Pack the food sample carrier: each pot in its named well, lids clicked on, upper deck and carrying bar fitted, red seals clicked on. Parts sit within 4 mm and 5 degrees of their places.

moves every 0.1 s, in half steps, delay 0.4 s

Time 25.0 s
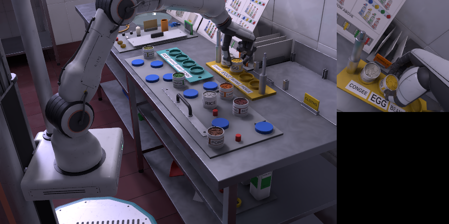C532 R562665609500600500592500539043t521535676i534599678m509600677r485561579l469560572e456576527

Rt500504500i500498500m500498500
Rt500499500i500501500m500501500
Rt500499500i500501500m500501500
Rt500499500i500502500m500502500
Rt500498500i500503500m500502500
Rm500502500
hold
R497492497t500497500i500501500m500501500r500500504l501498505
R495474496t501496500i500502500m500502500r501498506l500498504
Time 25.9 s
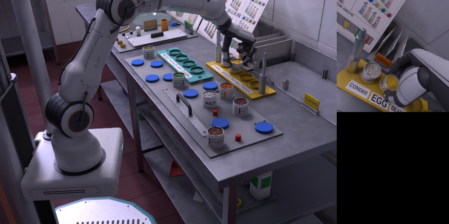C532 R562666609500600500592500539048t521532677i534602678m509602678r485561579l469560572e456577527

R489454494m500502500r501497510l500497508
R465446485l500500505
R443452469t500499500r500499507l500501504
R437472446r499500503l501500502
R446492426r499500502l501500502
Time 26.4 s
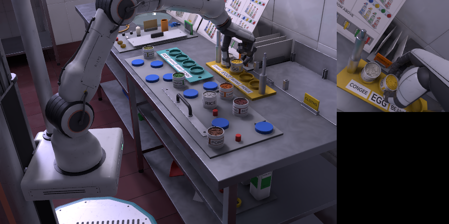C532 R562662609500600500592500539055t521528677i534605678m509605678r486559585l469558576e454575526

R466504409r500500501l501499502
R484504398
R500504395
R506504395l500499501
R508502396
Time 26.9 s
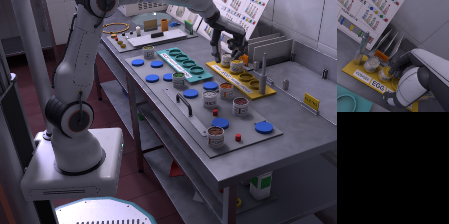C532 R549655596501600501592499539057t521527677i534606678m509606678r486557593l469557582e440565513

R510502398
R508502396l501500501
R508502396498500499500
R508502397
R508502397
